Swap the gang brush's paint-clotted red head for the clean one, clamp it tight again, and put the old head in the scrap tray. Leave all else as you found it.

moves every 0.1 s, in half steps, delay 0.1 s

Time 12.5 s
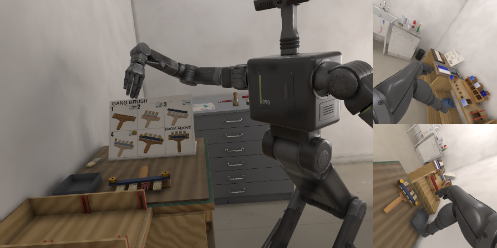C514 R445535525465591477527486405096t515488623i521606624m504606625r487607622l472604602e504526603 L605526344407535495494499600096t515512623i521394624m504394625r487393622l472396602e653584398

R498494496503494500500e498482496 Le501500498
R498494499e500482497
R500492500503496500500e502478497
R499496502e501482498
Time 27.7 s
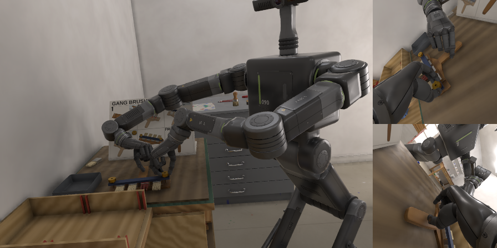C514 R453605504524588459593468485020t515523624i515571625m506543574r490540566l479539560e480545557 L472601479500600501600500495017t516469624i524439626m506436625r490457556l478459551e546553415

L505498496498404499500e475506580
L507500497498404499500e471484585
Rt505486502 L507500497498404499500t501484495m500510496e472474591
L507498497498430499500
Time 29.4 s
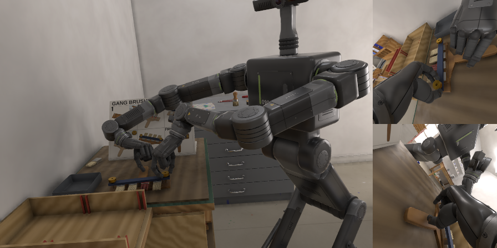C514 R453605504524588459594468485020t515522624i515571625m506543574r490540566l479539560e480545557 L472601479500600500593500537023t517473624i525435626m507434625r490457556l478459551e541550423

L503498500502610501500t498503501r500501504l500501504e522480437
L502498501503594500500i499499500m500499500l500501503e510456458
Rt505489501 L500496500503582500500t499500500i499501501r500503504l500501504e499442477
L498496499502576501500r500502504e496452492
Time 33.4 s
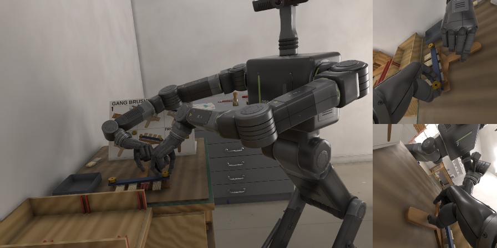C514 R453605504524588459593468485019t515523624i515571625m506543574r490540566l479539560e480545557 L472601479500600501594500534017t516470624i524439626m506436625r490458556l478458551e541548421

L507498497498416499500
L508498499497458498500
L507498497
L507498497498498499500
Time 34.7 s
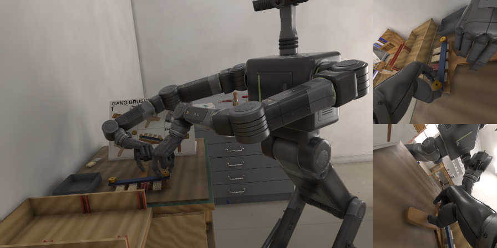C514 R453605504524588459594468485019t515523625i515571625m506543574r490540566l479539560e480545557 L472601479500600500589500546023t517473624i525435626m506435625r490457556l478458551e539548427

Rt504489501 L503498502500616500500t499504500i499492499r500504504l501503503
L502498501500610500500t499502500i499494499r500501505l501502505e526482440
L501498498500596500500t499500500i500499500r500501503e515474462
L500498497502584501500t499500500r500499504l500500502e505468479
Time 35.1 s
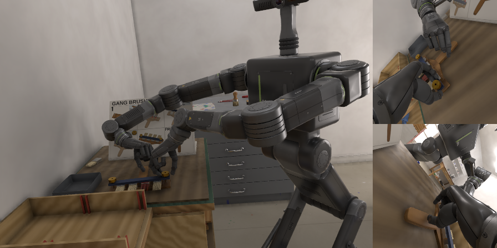C514 R453605504524588459594468485020t515523624i515571625m506543574r490540566l479539560e480545557 L473601479501600499595499470034t516477624i524428625m506429625r490459560l479461555e545545411

L500498500503578500500l500500503e497472493
L498496499502574501500r500500503
Rt503489501 L498496499500572500500l500500503
L501498498500574500500r500500502
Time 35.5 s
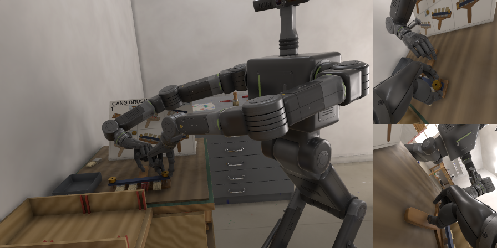C514 R453605504524588459594468485020t515523624i515571625m506543574r490540566l479539560e480545557 L472601479500600499566499425033t515477624i524429625m506429625r490459564l479461558e545540409

L502498501500582500500r500501501
L500498500500588500500r500501501
L502498501502574501500r500501501
L504498501502542501500
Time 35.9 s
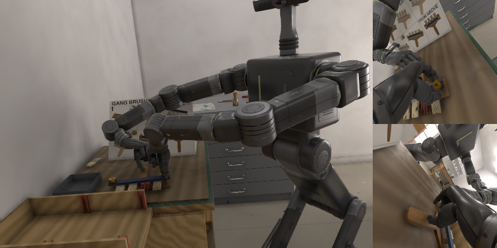C514 R453605504524588459594468485019t515523624i515571625m506543574r490540566l479539560e480545557 L472601479500600499514499401033t515477624i524429625m506429625r490460565l478461559e542547419

hold
L502498497
hold
Lt500498500i500502500m500502500
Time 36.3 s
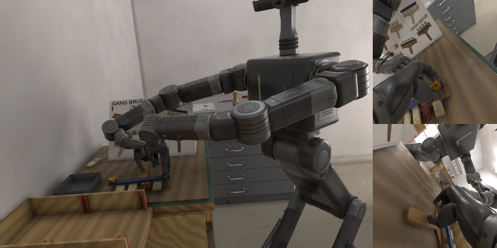C514 R453605504524588459593468485019t514523624i515571625m506543574r490540566l479539560e480545557 L472601479500600500503500400033t515477624i524429625m506429625r490460566l478461559e540547424

Lt500495500i500505500m500504500
Lm500504500
Lt499496500i500505500m500504500
Lt499496500i500505500m500504500
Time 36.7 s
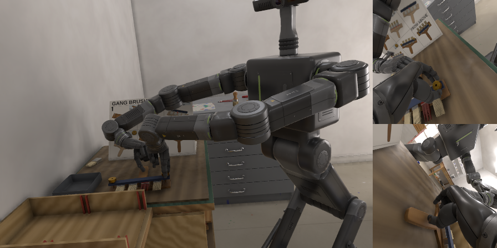C514 R453605504524588459593468485019t514523624i515571625m506543574r490540566l479539560e480545557 L472601479500600500503500400025t516473624i524434625m506433625r490460566l478461559e540547425

Lt500501500i500505500m500504500
Li500505500m500504500
Lt500495499i499501500m500501500
Lt501487497i499503498m500503498r500499498l501500498
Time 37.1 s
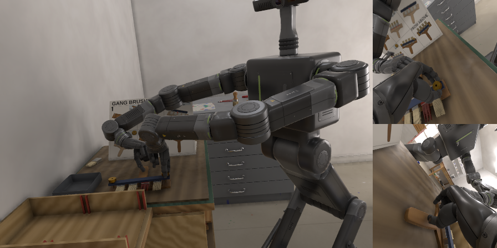C514 R453605504524588459593468485019t514523624i515571625m506543574r490540566l479539560e480545557 L472601479500600500503500400022t515474625i524438626m506437625r490460566l478461559e540547425

Lt501481495i499506497m500505497r500500497
Rt504489500 L501498498500496500500t501482495i499508497m500507497l501500497
L500498500500468500500r500500497e511488464
L500498500500436500500t500487496i499507498m500506498r500500497l501500498
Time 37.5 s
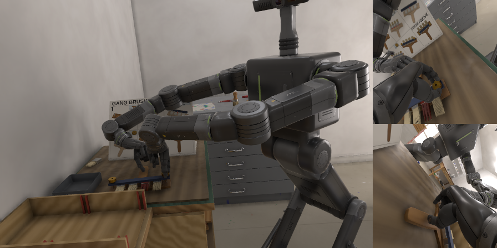C514 R453605504524588459593468485020t514523624i515571625m506543574r490540566l479539560e480545557 L472601479500600500507500400018t516470624i524438625m506436625r490460563l479461557e540547424

L501498498500420500500t501484495i498507498m499507497r500500497l500500498e524468429
L503498500502420501500t501488497i499505499m499506498r500500497l500500498
Rt504490502 L503498500502426501500i499506499l500500498
Rt504491502 L501498498500428500500t502487496i499507498m500507497r499499497l500499498e507462480
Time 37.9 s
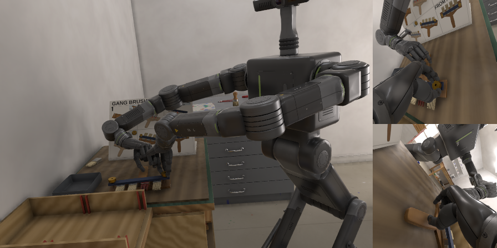C514 R453605504524588459593468485021t514522623i515571625m506543574r490540566l479539560e480545557 L472601479500600499557500418018t515470624i524438625m506436625r491460560l479461554e544541411

L503498500501428498500l500499498e503488492
Rt504491502 L503500500501428498500t502486496m500508497e503522500
L503500500500426500500t502485496i498508498m500509497r500499499l500499499e500546510
L501498498500412500500t503485496e498566528
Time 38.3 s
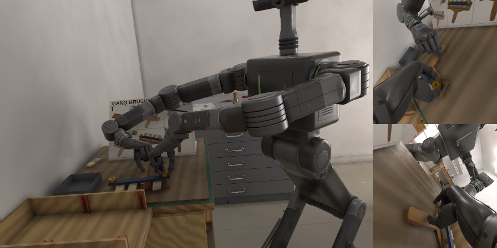C514 R453605504524588459593468485019t514523624i515571625m506543574r490540566l479539560e480545557 L472601479501600500589499455018t514470624i524438625m506435625r490459557l479460552e545538409

L501498498500394500500r500499499l500499499
L502498497500384500500i498508497r500499499
L502500497498382499500
L502500497498382499500
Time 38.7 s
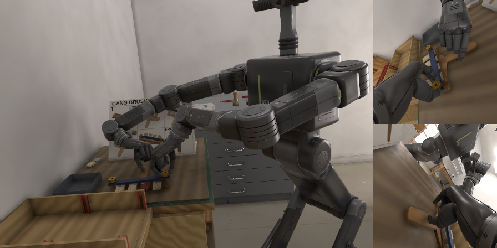C514 R453605504524588459593468485019t514523624i515571625m506543574r490540566l479539560e480545557 L472601479500600501596500526018t515469624i524437626m507435625r490458556l478458551e543548417

L504498498498386499500e473502614
L507498497498420499500
L507498497498464499500
hold
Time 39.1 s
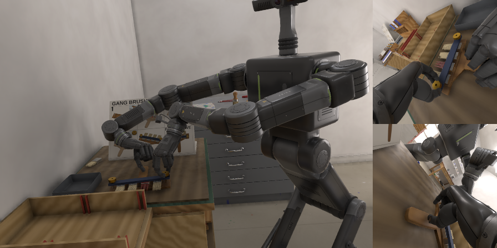C514 R452605504524588459593468485018t514524624i515571625m506543574r490540566l479539560e480545557 L472601479500600500560500580018t516470624i524437625m507436625r490458556l478458551e538550437

Rt505489501
hold
hold
Rt504489501 L505498496500504500500t500491497i499505498m499505498r500499500
L505498496500512500500t500498500i500501500m500501500r500499500
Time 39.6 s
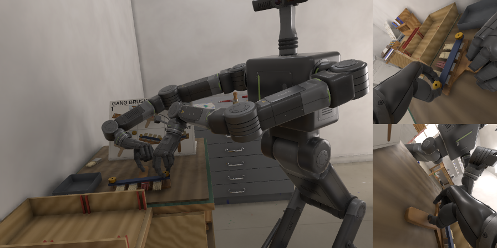C514 R453605504524588459593468485019t514523624i515571625m506543574r490540566l479539560e480545557 L472601479500600500559500581018t517470624i524437625m507436625r490458556l478458551e538550438

Rt504488501 L505498496501550498500t500501500i500499500m500499500r500501500e506492450
L504498498501590498500t499501500i500499500m500498500r500501500
L504500498501612498500t499502500i500499500m500498500e523484399
L503500500500616500500t499502500i500498500m500497500
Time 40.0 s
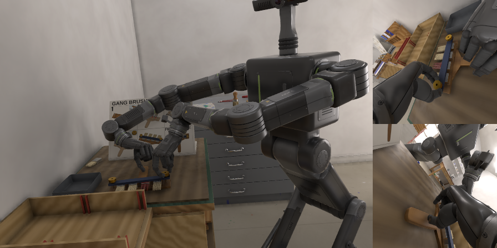C514 R453605504524588459593468485020t514522624i515571625m506543574r490540566l479539560e480545557 L472601479500600500581500558022t517472625i524434626m506435625r490458556l478458551e540549428

L503498502500616500500t499505500i499495500m500495500r500501502l500501502
Rt504490501 L503498502503612500500i499495499r500501503l500501503e525482434
L502496501503600500500i500497500r500501507l501503504e515472454
L500496500502590501500t499501500l501501505e506466475
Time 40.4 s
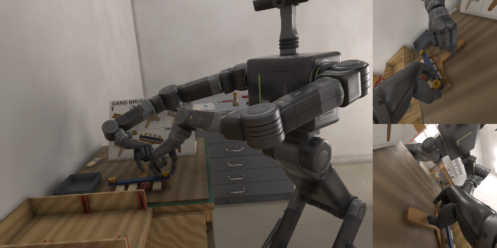C514 R453605504524588459594468485020t515522624i515571625m506543574r490540566l479539560e480545557 L473601479501600499598499483031t516476625i523430625m506430625r490459558l478459553e545546412

L502496501502582501500e501466488
Rt504490501 L500494500503576502500i500501500r500500502l500500503
L498494499503574502500r500500502
L500496500502572501500r500500502l500500502
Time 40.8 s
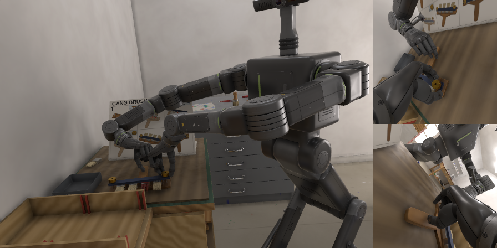C514 R453605504524588459594468485020t515522624i515571625m506543574r490540566l479539560e480545557 L473601479501600499572499431033t515477625i524429626m506429625r490460564l479461558e545540409

L502498501500578500500
L503498500500586500500
L503498500502582501500e469502578
Rt504491501 L502498501502550501500
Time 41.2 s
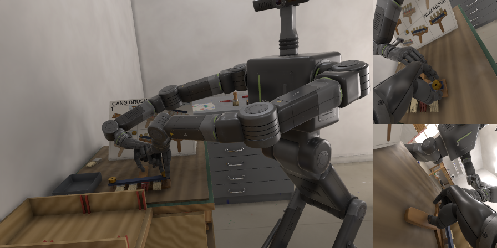C514 R453605504524588459594468485020t515523624i515571625m506543574r490540566l479539560e480545557 L472601479501600499525499403033t515477625i524429626m506429625r490460566l478461559e542547418

hold
Rt504490502 L502498497
hold
hold
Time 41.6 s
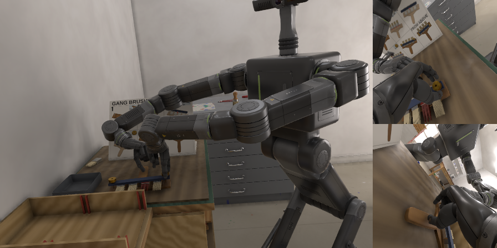C514 R453605504524588459593468485019t514523624i515571625m506543574r490540566l479539560e480545557 L472601479501600500503500400033t515477625i524429626m506429625r490460566l478461560e540546424

hold
Lt500495500i500505500m500504500
Rt505490501 Lt500494500i500506500m500505500
Li500506500m500505500
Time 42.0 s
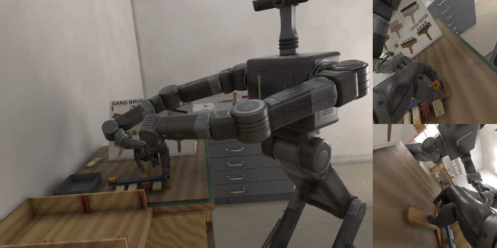C514 R453605504524588459593468485019t514523624i515571625m506543574r490540566l479539560e480545557 L472601479500600500503500400028t515475625i524432626m506431625r490460566l478461560e540546424

Lt500495500i500506500m500505500
Lt500500499i500506500m500505500
Lt500498499i500502499m500501499
Lt500491497i499504498m500503498r500500499l500500499
Lt501484496i499506498m500505498r500500497l501500497
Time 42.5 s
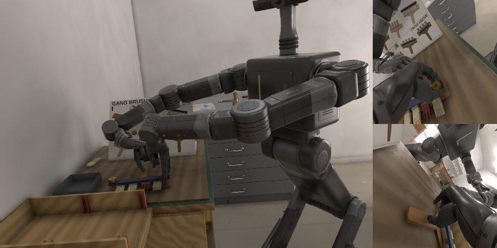C514 R453605504524588459594468485019t514523624i515571625m506543574r490540566l479539560e480545557 L472601479500600500503500400021t515473624i524438626m506436626r490460566l478461560e540546424

L501498498500490500500t501482495i499508497m500507497
L501498498500458500500t501488497i499506498m500505498r500500497l501499497e514492453
L501498498499428502500r500500497l501500498
L501496498499418502500m499505498l500500498
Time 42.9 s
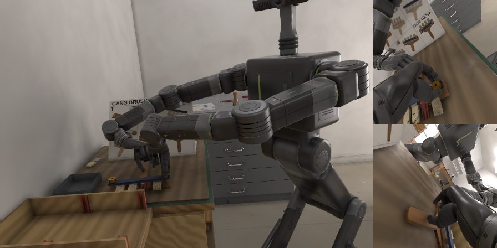C514 R453605504524588459594468485019t514523624i515571625m506543574r490540566l479539560e480545557 L472601479501600499515499401018t515470624i524438625m507436625r490460563l479460556e541545420

Rt504489501 L501498498502422501500t502488497i499507498m499507498r500500497l500500498
L501498498502428501500t502486496m499508497l500500498
L501498498502430501500t503485496i498508498m500509497r500499497l500499498e504464483
L503498500500428500500l500499498e501492496
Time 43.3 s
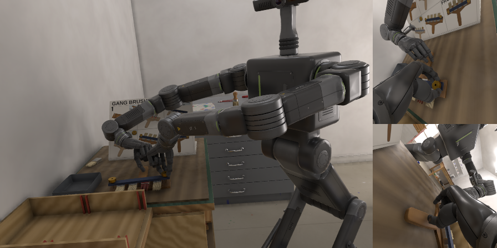C514 R453605504524588459594468485020t514523624i515571625m506543574r490540566l479539560e480545557 L473601479500600500565500424018t515470624i524438625m506435625r491460559l479460554e545539409

L503498500500426500500t502487496m500508497r499499498e503532502
L501498498500418500500t502490497i499508498m499508497r499499499l500499499e504566515
Rt505489501 L502498497500402500500t502488497m499509497l500499499e495568538
L502498497500388500500t503486496i498509497r500499499
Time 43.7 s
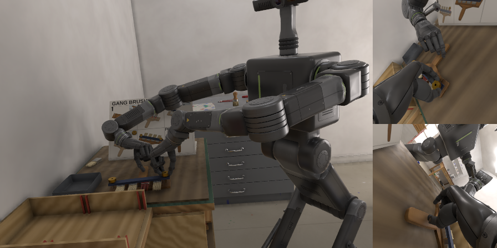C514 R453605504524588459593468485019t514523624i515571625m506543574r490540566l479539560e480545557 L473601479500600500594500466018t515469624i524437626m507435625r490459557l479459552e545543409

L501498496500382500500i498510497r500499499
L502498497498380499500m500510496r500499499
L503500495498382499500t501487496i498509497m500508497e468498607
L505498496498396499500t500490497i498507497m500506497
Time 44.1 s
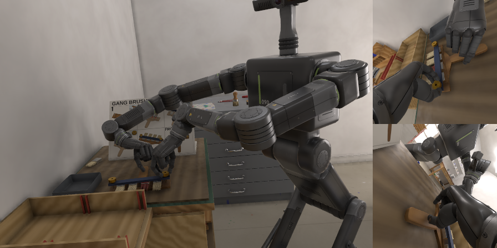C514 R453605504524588459593468485019t514523624i515571625m506543574r490540566l479539560e480545557 L472601479500600501590500544018t517469624i524437626m506435625r490458556l478458551e541551424

L505498496498436499500t500488496i498508497m499507497
Lt500486496i498509497
Lt500485495m499508497
hold
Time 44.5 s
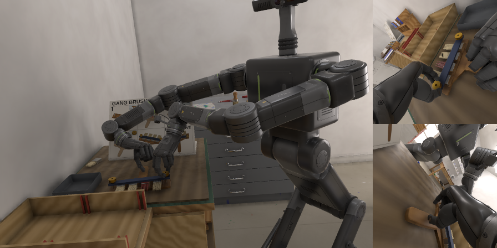C514 R453605504524588459593468485019t514523624i515571625m506543574r490540566l479539560e480545557 L472601479499600500559500581018t517470624i524437625m506436625r490457556l478458551e538550438

L507498497
Lt499486496i499508498m500506498
Lt500494499i499504499m500503499
Rt505488501 L507498497501506498500t500501500i499500500m500500499
L504498498501538498500t500501500i500499500m500499500
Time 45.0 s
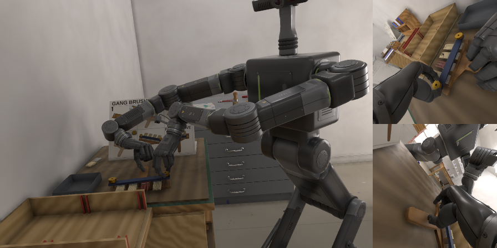C514 R453605504524588459593468485019t514523624i515571625m506543574r490540566l479539560e480545557 L472601479499600500559500581019t517470624i524437626m506436625r490457556l478458551e538550438

L504498498501580498500t499501500i500499500m500498500e513490423
L504498498500606500500t499502499i500499499m500497500
L504500501500616500500t499503499i500497499m500496500e526482401
L503500502501618498500t499505500i500494499m500496500r500500503l500502504
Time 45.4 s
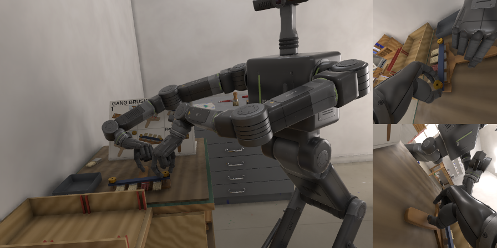C514 R453605504524588459593468485020t515522624i515571625m506543574r490540566l479539560e480545557 L472601478500600500593500538024t517473624i524434625m506433625r490457556l478458551e541549425

L503498502501614498500r500501504l500501503
L503496502502606501500t499502501i500497501r500502507l501502506e520474448
L502498501502590501500i500500501r500501504l501501504e505446469
Rt505490501 L500496500502580501500r500500504l500500503e498442486
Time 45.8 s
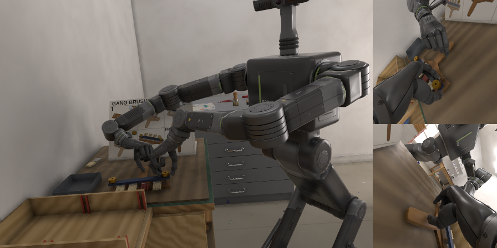C514 R453605504524588459593468485020t515522624i515571625m506543574r490540566l479539560e480545557 L473601479501600499593499463033t516477624i524428625m506430625r490459562l479461556e545545410

L500496500503574500500r500500502l500500502e496470499
L500494500503572500500r500500502
L500496500502570501500r500500502
Rt505490502 L502496501502574501500l500500501
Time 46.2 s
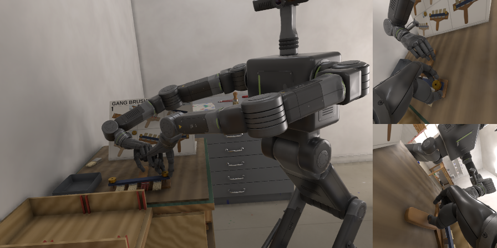C514 R453605504524588459593468485020t515523624i515571625m506543574r490540566l479539560e480545557 L473601479501600499562499422033t516477625i524429626m506430625r490459565l478461559e545539409

L501498498502582501500r500501501
L503498500500588500500
L502498501502566501500
L502498501502532501500l501500500
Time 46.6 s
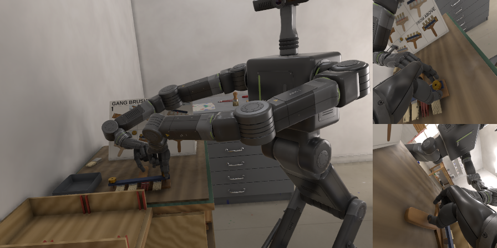C514 R453605504524588459594468485019t514523624i515571625m506543574r490540566l479539560e480545557 L472600479501600500510500401033t516477625i524429626m506430625r490460566l478461560e541546420

hold
L504498498
hold
Rt505489501
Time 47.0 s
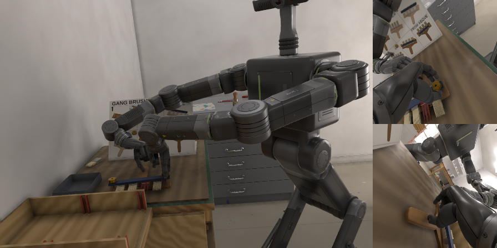C514 R453605504524588459594468485019t514523624i515571625m506543574r490540566l479539560e480545557 L473601479500600500503500400033t516477625i524429626m506430625r490460566l479461560e540546424

Lt499495500i500505500m500503501
Lt499494500i500506500m500504501
Lt500494500i500506500m500504500
Lt500499500i500506500m500506500
Rt505489501 Li500506500m500506500
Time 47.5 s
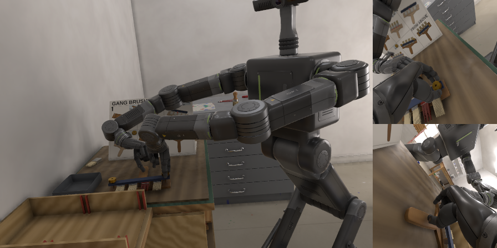C514 R453605504524588459594468485019t514523624i515571625m506543574r490540566l479539560e480545557 L473601479500600500503500400024t515473625i524435626m506433626r490460566l479461560e540546424

Li499507500m500502500
Lt501493499i499503499m500502499
Lt501485496i499504497m500504497r500500498l500500498
Lt502482495i499505497m500506497r500500497
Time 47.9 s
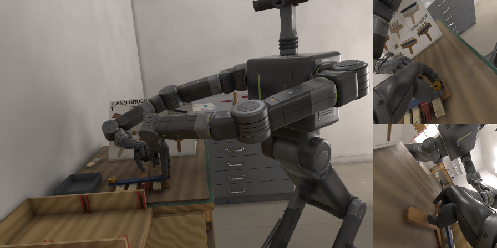C514 R453605504524588459594468485019t514523624i515571625m506543574r490540566l479539560e480545557 L473600479500600500503500400020t515473625i524439626m506436626r490460566l479461559e540546424

Lt501486496m500505498r500500497l501500497
L500498500500490500500t501488497r500500497e503492490
L500498500499458502500r500500497l501500498e512482452
L501498498499426502500r500500497l500500498
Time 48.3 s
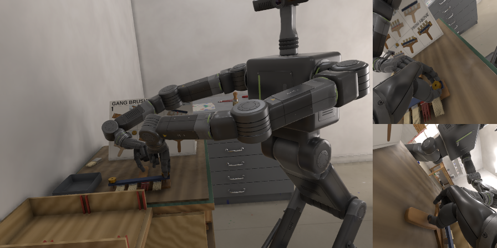C514 R453605504524588459594468485019t514523624i515571625m506543574r490540566l479539560e480545557 L472601479501600500509500400019t515471624i524438625m506436625r490460562l479461556e540546423

L501498498500418500500t501487496i498507498m500506498r500500497l500500498
L501498498502424501500l500500498
L501498498500428500500t502486496i498508498m500508497r500499497l500499498e507446473
L501498498500430500500t502488497i499507498m500507497l500499498e503454485
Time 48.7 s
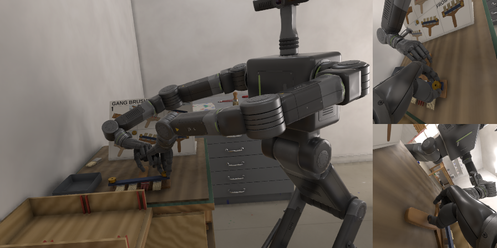C514 R453605504524588459594468485020t514523624i515571625m506543574r490540566l479539560e480545557 L473601479500600499559500419019t515471624i524438625m506436625r490460559l479460554e544540411

L501498498501430498500t502486496i499508498e502486494
Rt505489501 L504498498501430498500m500508497r499499499l500499499e504522498
L504498498500428500500l500499499e503548507
L502498497499412502500t502486496i498509497m499510496r500499499e496564527
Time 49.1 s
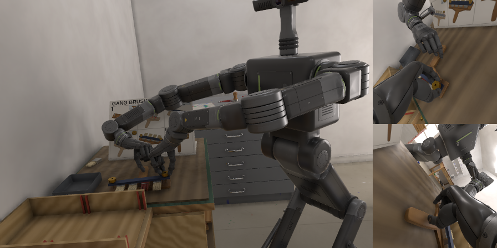C514 R453605504524588459593468485019t514523624i515571625m506543574r490540566l479539560e480545557 L473601479501600500590499456018t515469624i525438626m507434626r490459557l478459552e544536409

L501500496500394500500t502486496m499511496r500498499l500499499
L501498496500384500500
L502498497498382499500
L503498495498380499500
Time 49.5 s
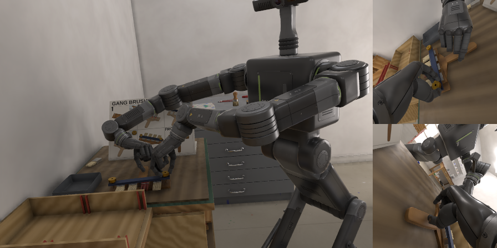C514 R453605504524588459593468485019t514523624i515571625m506543574r490540566l479539560e480545557 L472601479500600501596500527017t515469624i525438626m506435625r490457556l478458551e542546417

L505498496498386499500e475508612
L508498496497422498500
hold
L508498496500492497500
